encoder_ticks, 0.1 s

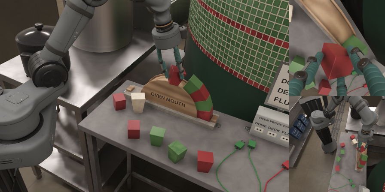R joints -52 34 28 88 -24 56 44, 617 235 241, 29 -3 -96, 56 81 15, 58. Torso joints 935. Base. Camera 319 -624 819, 16 77 -62, 98 -17 3
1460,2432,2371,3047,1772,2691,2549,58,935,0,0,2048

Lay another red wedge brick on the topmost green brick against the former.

1441,2399,2452,2889,1662,2829,2775,47,935,0,0,2048
